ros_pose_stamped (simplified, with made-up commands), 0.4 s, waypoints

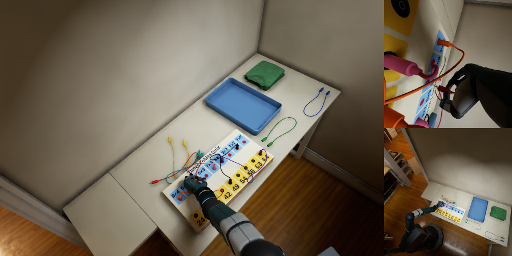R 1 -593 101, -60 -60 -53, 71 -71 1, 1, tips 17 35 106, 19 56 108, 6 46 62. Base. Camera 185 -127 1098, -23 -57 -79, -88 46 -8
pose: {position: {x: 0.0006, y: -0.5927, z: 0.1013}, orientation: {x: 0.809, y: 0.332, z: -0.446, w: 0.189}}
gripper: {position: 0.0014}
thumb: {thumb_x: 0.0174, thumb_y: 0.0345, thumb_z: 0.1058}
index: {index_x: 0.0192, index_y: 0.0563, index_z: 0.1082}
middle: {middle_x: 0.0065, middle_y: 0.0455, middle_z: 0.0621}
base: {forward: 0.0000, left: 0.0000, turn_left: 0.000}

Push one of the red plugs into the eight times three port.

pose: {position: {x: 0.0006, y: -0.5927, z: 0.1129}, orientation: {x: 0.811, y: 0.342, z: -0.442, w: 0.174}}
gripper: {position: 0.0000}
thumb: {thumb_x: 0.0184, thumb_y: 0.0416, thumb_z: 0.1019}
index: {index_x: 0.0200, index_y: 0.0480, index_z: 0.1031}
middle: {middle_x: 0.0065, middle_y: 0.0456, middle_z: 0.0620}
base: {forward: 0.0001, left: 0.0000, turn_left: 0.000}
